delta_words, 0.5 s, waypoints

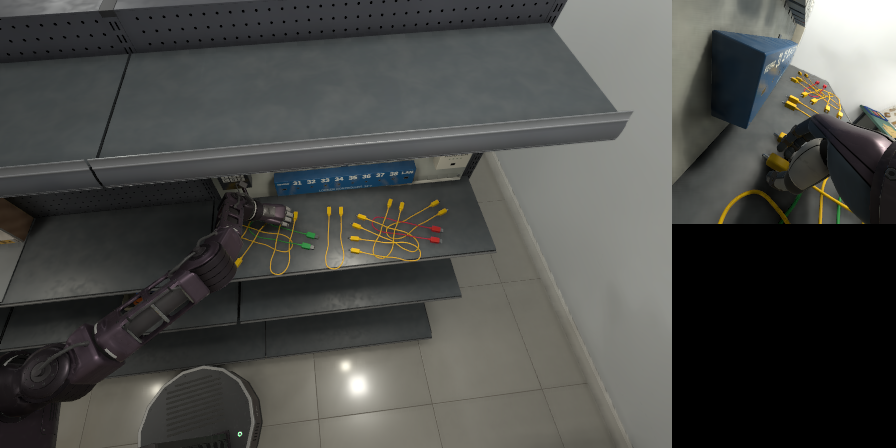R -185 936 577, 9 94 32, 100 -8 -4, 27, tips 13 20 105, 18 59 105, 3 59 105, -10 59 102, -23 61 92. Base. Camera 2001, -1 87 50, 100 1 0

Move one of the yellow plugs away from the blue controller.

R down 2 tipaway 0 close 12t500506500i500495500m500493500r500496500l500495500
